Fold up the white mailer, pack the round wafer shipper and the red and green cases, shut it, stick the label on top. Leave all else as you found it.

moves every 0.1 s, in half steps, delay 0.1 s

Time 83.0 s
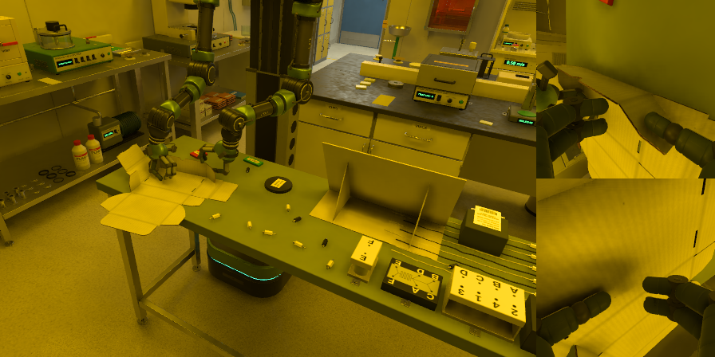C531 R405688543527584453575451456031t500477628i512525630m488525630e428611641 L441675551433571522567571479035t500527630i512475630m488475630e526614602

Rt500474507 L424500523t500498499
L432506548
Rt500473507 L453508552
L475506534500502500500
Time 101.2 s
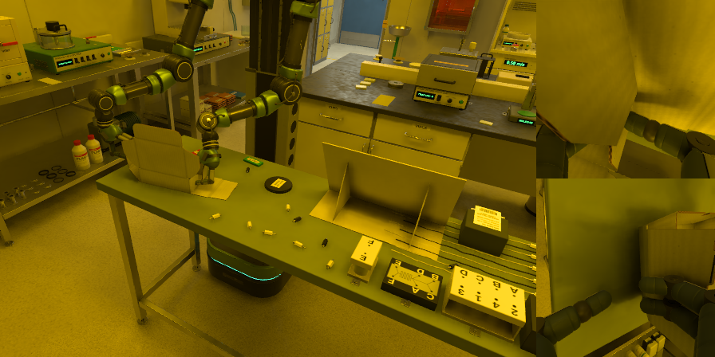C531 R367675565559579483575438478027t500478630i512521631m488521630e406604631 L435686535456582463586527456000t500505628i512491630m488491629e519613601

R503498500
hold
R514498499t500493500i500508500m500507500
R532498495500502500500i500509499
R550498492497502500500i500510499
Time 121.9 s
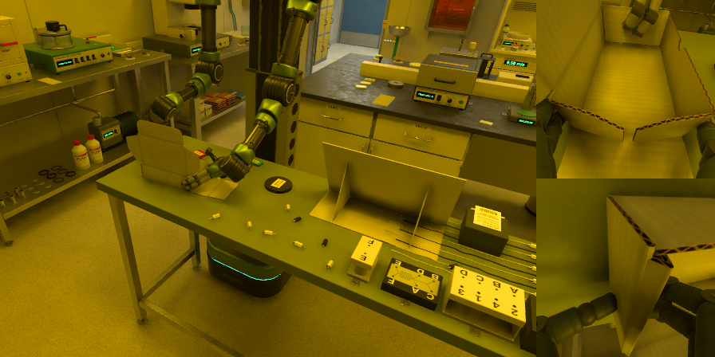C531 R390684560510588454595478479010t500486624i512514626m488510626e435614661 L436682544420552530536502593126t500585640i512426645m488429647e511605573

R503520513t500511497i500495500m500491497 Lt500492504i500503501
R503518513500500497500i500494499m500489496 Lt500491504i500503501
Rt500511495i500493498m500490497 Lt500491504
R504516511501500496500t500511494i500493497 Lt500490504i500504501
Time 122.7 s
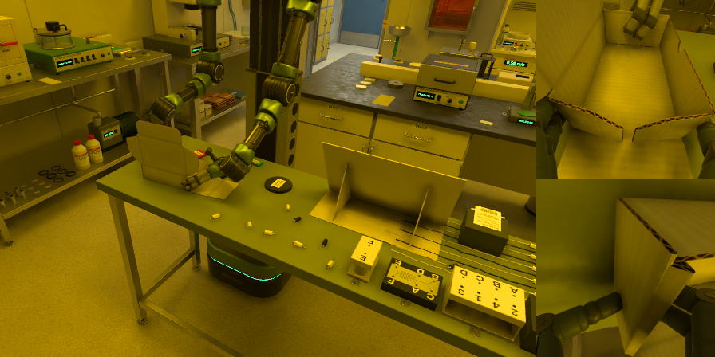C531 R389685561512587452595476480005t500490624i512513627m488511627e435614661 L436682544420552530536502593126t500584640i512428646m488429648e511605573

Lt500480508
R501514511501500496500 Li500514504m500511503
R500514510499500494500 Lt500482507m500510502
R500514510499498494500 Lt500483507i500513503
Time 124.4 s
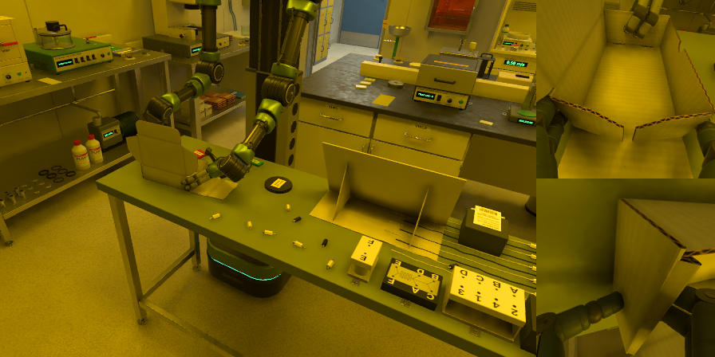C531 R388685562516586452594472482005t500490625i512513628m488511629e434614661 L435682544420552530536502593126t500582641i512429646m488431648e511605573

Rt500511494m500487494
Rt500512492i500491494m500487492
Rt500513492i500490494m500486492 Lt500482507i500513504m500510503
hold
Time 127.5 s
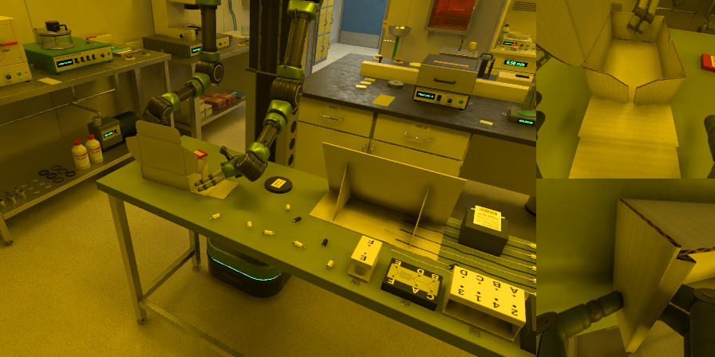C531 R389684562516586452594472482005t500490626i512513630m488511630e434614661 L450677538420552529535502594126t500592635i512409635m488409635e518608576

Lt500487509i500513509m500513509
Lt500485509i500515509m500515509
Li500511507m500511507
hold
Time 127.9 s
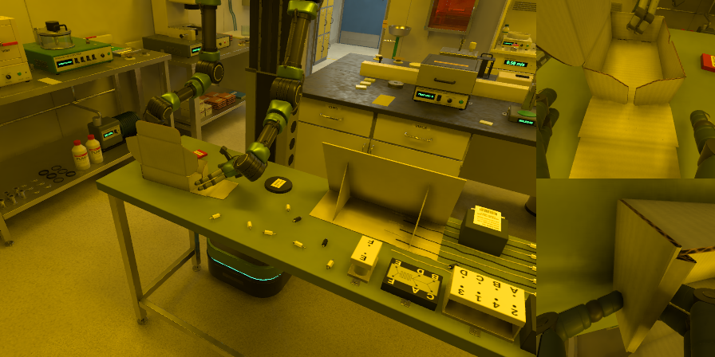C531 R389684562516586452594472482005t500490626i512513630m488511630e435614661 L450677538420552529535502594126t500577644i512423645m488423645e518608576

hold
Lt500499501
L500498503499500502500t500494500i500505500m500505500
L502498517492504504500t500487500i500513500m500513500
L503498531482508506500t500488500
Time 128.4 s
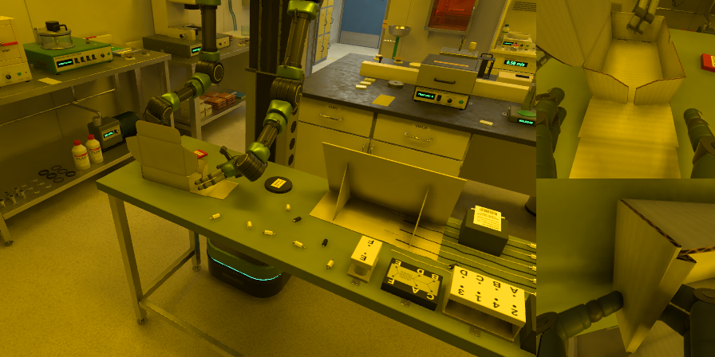C531 R389684562516586452594472482005t500490626i512513630m488511630e435614661 L450677538419552529535503594126t500572646i512428647m488428647e518608577

L502494542475510508500t500488500i500511500m500511500
Rm500488492 L496490543472512509500t500488500i500511500m500511500
Rt500510494i500492495m500487492 L490484541474514507500t500488500i500511500m500511500
Rt500511493i500491495m500486491 L487482536475514505500t500488500i500511500m500511500
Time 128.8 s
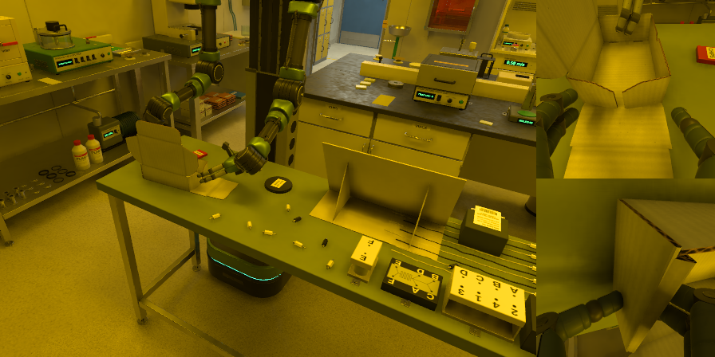C531 R389684562516586452594472482004t500490626i512513630m488511630e435614661 L450676544419552527541518589096t500557646i512443647m488443647e522611587

Rt500510494i500492495m500487492 L482478532475514505500t500488497i500511499m500511499
Rt500506497i500495497m500489494 L478476531475514505500t500488493i500511495m500511495
L476474529475516505500t500487487i500512491m500512491
L473474527475516505500t500488486i500513485m500513485
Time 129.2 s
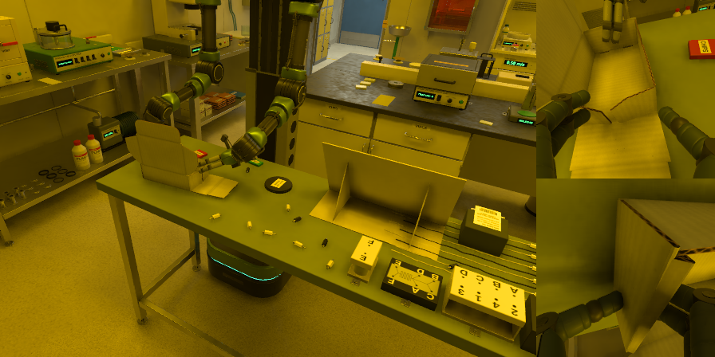C531 R389684562516586452594472482004t500490626i512513630m488510630e434614661 L447673549420554526547531583071t500544643i512455646m488455646e523612593

Rt500508495i500494496m500488493 L471472526475516505500t500489490i500511488m500512488
Rt500510494i500493495m500487492 L468472523476516504500t500489495i500510492m500510492
Rt500511493i500492495m500486491 L470472522476518504500t500498500i500501500m500501500
L468472520476518504500t500495498i500505498m500504498
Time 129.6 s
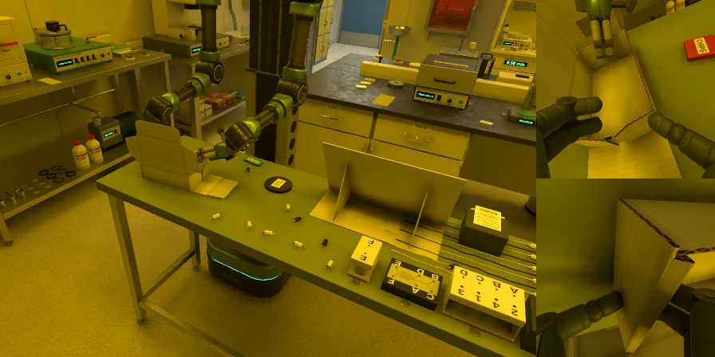C531 R389684562517586452594472482004t500490626i512513629m488510630e434614661 L441668554421556525555546570039t500528630i512471631m488471631e524613598

Ri500491495 L468472518476518504500t500497499i500504499m500504499
Rt500508496i500494496m500488493 L466470516476518504500t500495498
Rt500507497i500495497m500489494 L465472515476518504500t500490495i500507497m500508497
L463472514476518504500t500499500i500501500m500501500
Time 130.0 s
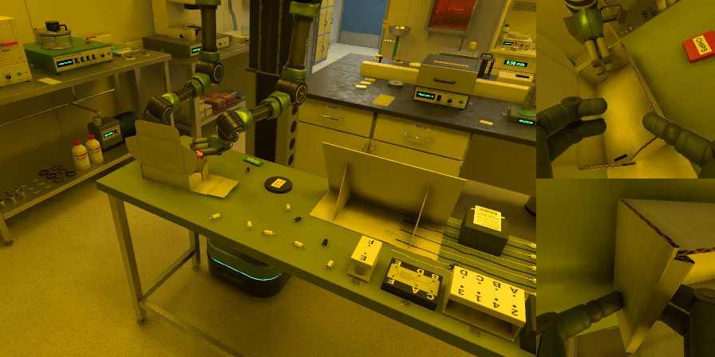C531 R389684562516586452594472482004t500490626i512512629m488510630e434614661 L435663557423558526561556556032t500524629i512475630m488475630e523613598

Rt500509496i500494497m500488493 L463474511476518504500t500494498i500505499m500505499
Rt500510494i500492496m500487492 L464476509477518502500t500504503i500500502m500499502
Rt500511493i500491495m500485491 L462478508477518502500i500500501
L462478508477518502500
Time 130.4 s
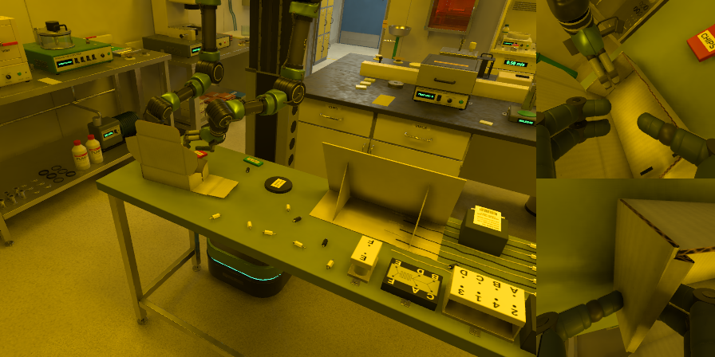C531 R388684562516586452594472482004t500491626i512513630m488510630e434614661 L428658559424560526565565540025t500521628i512478630m488478630e521613597

Rt500510494i500493495m500487492 L461478507477518502500m500499500
Rt500507497i500495497m500489494 L461480504477518502500
L459484503477518502500
L459486500477518502500
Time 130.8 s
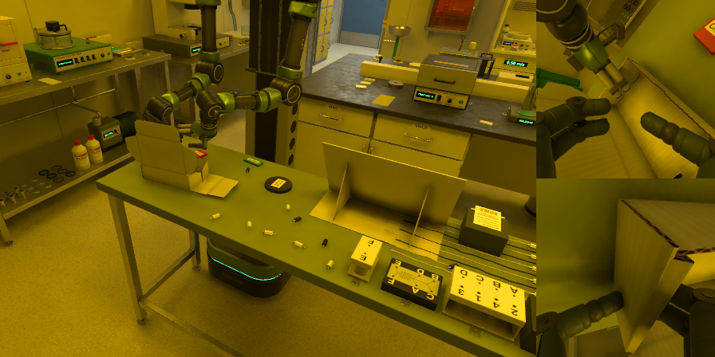C531 R388684562516586452594472482004t500491626i512513630m488510630e434614661 L421655560427563526568570523029t500524629i512477630m488477631e516612595

Rt500509495i500494496m500488492 L459488500476518501500
Rt500510494i500492496m500487492 L457490499476518501500
Rt500511493i500491495m500485491 L456494497476518501500
L453498495476518501500
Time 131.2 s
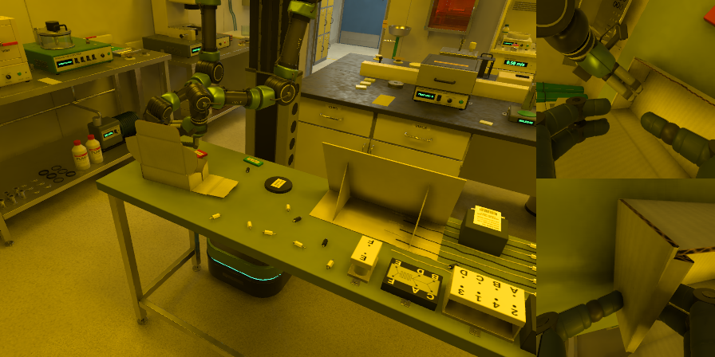C531 R388684562516586452594472482004t500491626i512513630m488510630e434614661 L414653560429565525569572507029t500524629i512477630m488477630e512611594

Rt500510495i500493496m500487492 L448502494476518501500
Rt500507497i500495497m500489494 L444508493476518501500
L438514491476518501500
L432520489477516500500
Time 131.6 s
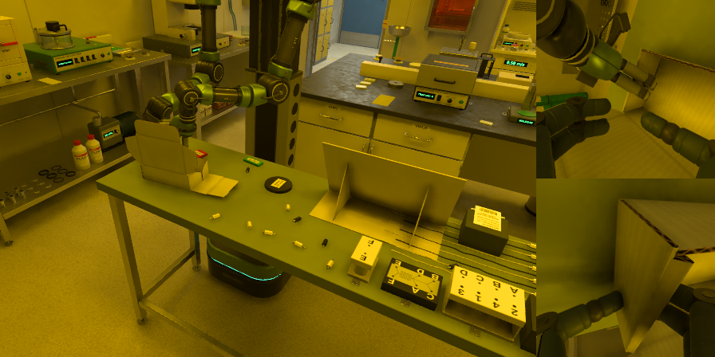C531 R388684562516586452594472482004t500491627i512512630m488510630e434614661 L404654558431569523568572488029t500524629i512477630m488477630e505609592

Rt500509495i500494496m500488492 L428526488478514498500
Rt500510494i500492496m500487492 L426530489481512498500
Rt500512493i500491495m500486491 L428534490484510497500
L430536494487506497500
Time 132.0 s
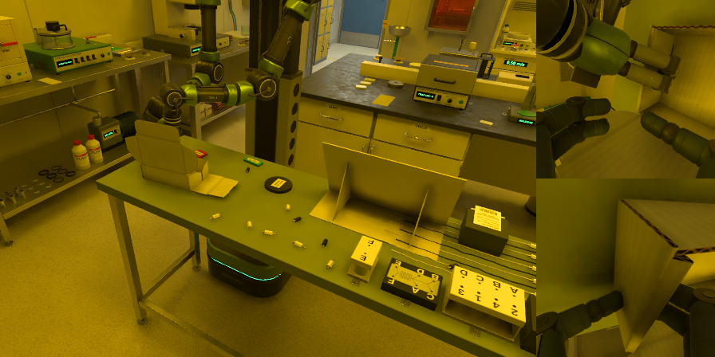C531 R388684562516586452594472482004t500491626i512512630m488510630e435614661 L390660556434572520566569471029t500524629i512477630m488477630e491603588

Rt500510494i500493496m500487492 L443538500491502498500
Rt500507496i500495497m500489493 L458538507
L481534508497500500500
Rt500508495i500494496m500488492 L495528506
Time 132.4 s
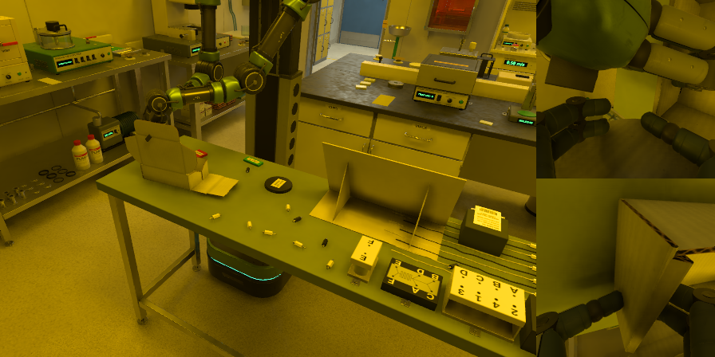C531 R388684562517586452594472482004t500491626i512513630m488510630e435614661 L380666556435574518567567466029t500524629i512477630m488477630e483598586

Rt500510494i500492495m500487491 L507526503
Rt500511493i500491495m500485491 L512524502
Rm500486491 L515530504
L516532505t500506503
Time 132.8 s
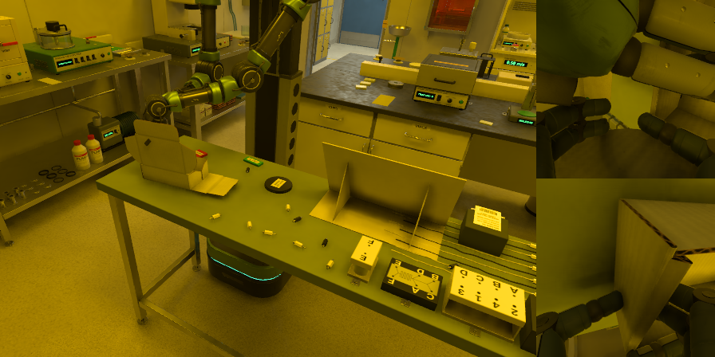C531 R388684562517586452594472482004t500491626i512512630m488510630e434614661 L379670556435574517566566466025t500519627i512477630m488477630e481597586

L515528507t500510505
Lt500513507
Rt500508496i500494497m500488493 Lt500517509
Lt500519510
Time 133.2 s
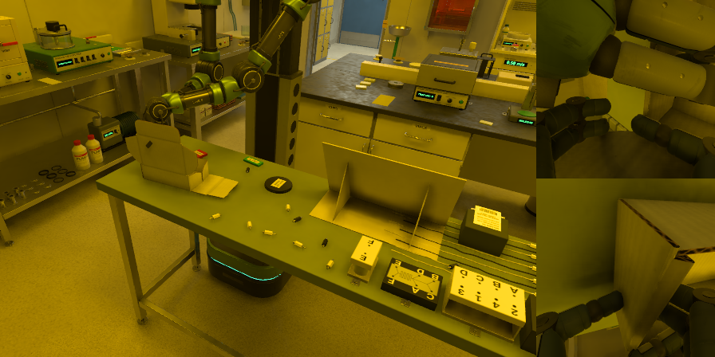C531 R389684562516586452594472482004t500491626i512512630m488510630e434614661 L380672555435574517566566465019t500514623i512477630m488477630e481597586

Rt500509495i500493496m500487492 Lt500522511
Rt500511494i500492495m500486491 Lt500524511
Rt500511493i500491494m500485490 Lt500526511
Lt500527511
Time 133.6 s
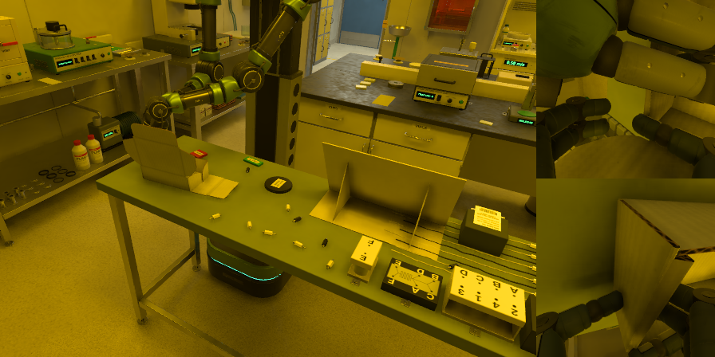C531 R389684562516586452594472482004t500491626i512513630m488510630e434614660 L380672555435574517566566465021t500515625i512477630m488477630e481597586

Lt500529511
Lt500529510
Lt500530509
Rt500509496i500493496m500487492 Lt500530509
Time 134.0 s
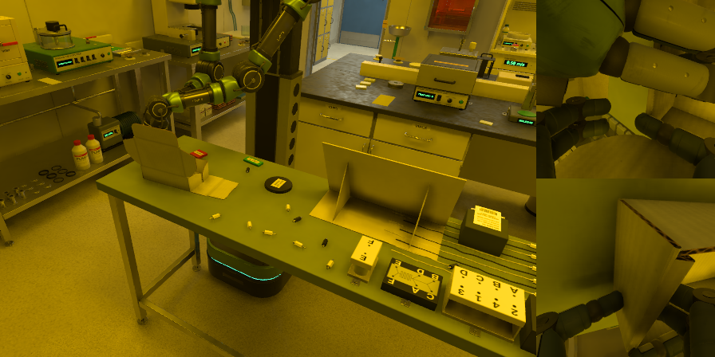C531 R389684562516586452594472482004t500491626i512513630m488510630e434614660 L380671556435574517567566465024t500518626i512477630m488477630e481597586

R499502502t500507497i500495497m500488493 Lt500530509
Rt500506498m500489493
Rt500505498i500496497 Lt500530508
Rt500504498m500490493 L512532507t500531508
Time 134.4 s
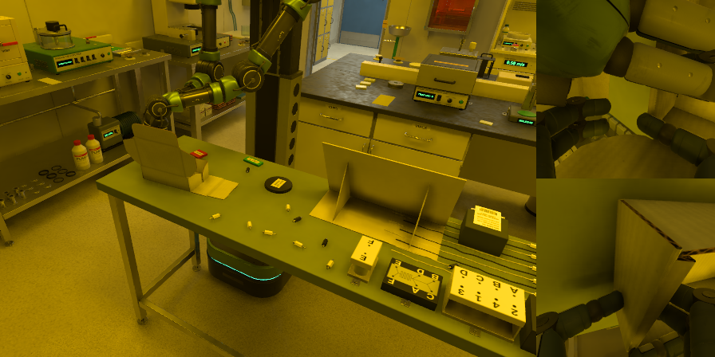C531 R389684562516586452594472482004t500491626i512513630m488511631e434614660 L380670556435574517567566465025t500520627i512477630m488477630e481597586

Rt500504499i500497498m500490494
Rt500503499 Lt500531508
hold
Lt500531507
Lt500532507
Rt500503500m500491494
Ri500497498 L515540507
L515542507
hold
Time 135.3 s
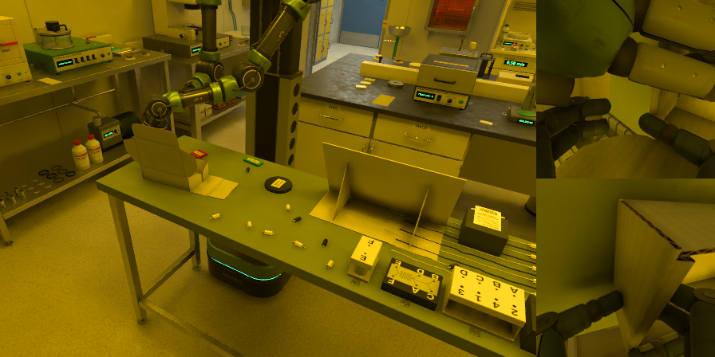C531 R389684562516586452594472482005t500490627i512513630m488511631e434614660 L380670556435574516567566465026t500521626i512477630m488477630e481596586

hold
hold
L518544507
L518546507
hold
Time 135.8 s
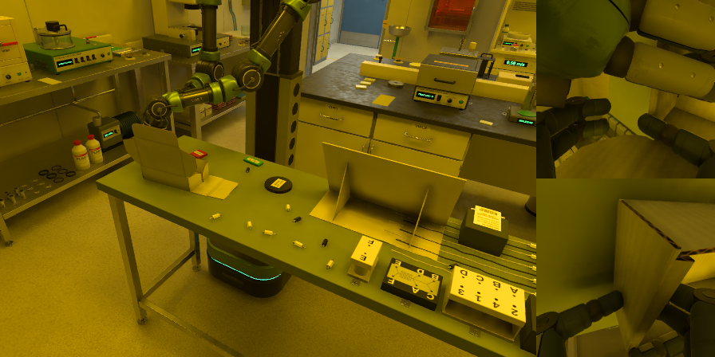C531 R389684562516586452594472482005t500490627i512513630m488511631e434614660 L380671556435574516567566465026t500520625i512477630m488477630e481596585

hold
hold
L518548507
L519550508
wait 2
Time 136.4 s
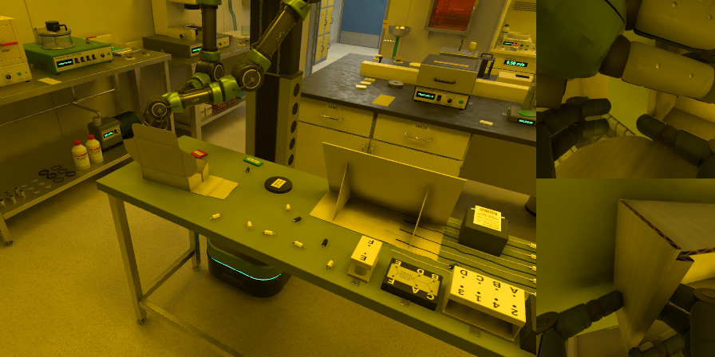C531 R389684562516586452594472482005t500490627i512513630m488511631e434614660 L380671556435575516567566465024t500518624i512477630m488477630e480596585

hold
L511518506
L507492503
L514476499
L530470488
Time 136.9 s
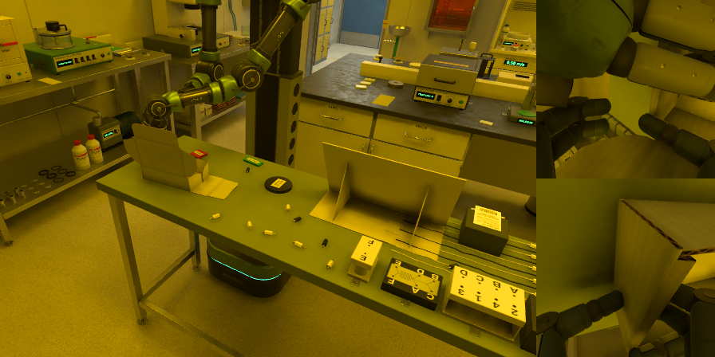C531 R388684562517586452594472482005t500491627i512514631m488512631e434614660 L379669556436575517567565465032t500527630i512477630m488477630e481597586

L557472477t500522504
L575472471t500496500
L591478468t500481496
L596488470t500478495
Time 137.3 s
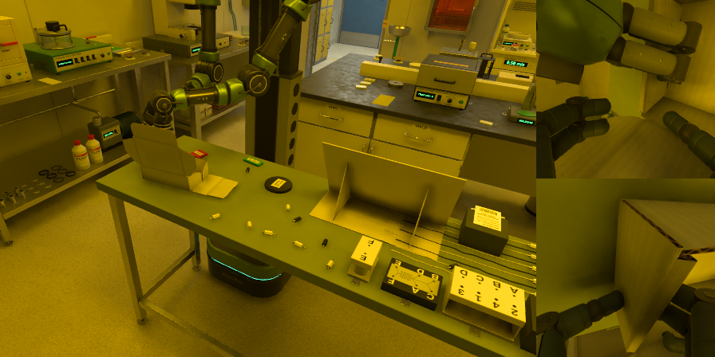C531 R388684562517586452594472482005t500491627i512514630m488512630e434614661 L387665553436574517567566466053t500547635i512477630m488477630e489601587

L597498489503500500500t500484496
L596506511504500498500
L598508528507500498500
L598508535508500496500
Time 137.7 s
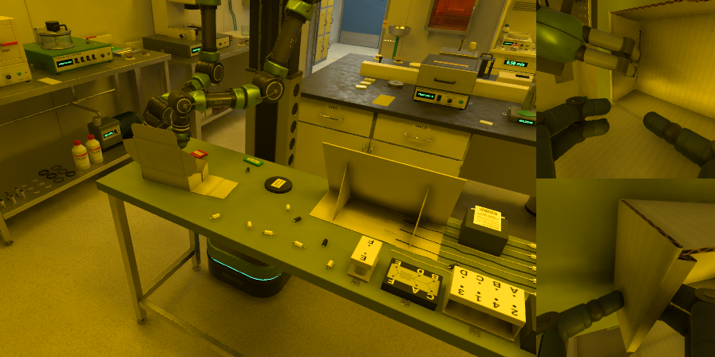C531 R388684562517586452594472482005t500491627i512514630m488511630e434614661 L406664550436574519567566467031t500525630i512477630m488477630e506609592

L598508535508500496500
L596510534508500496500
L599510534508500496500
L592510533507500498500
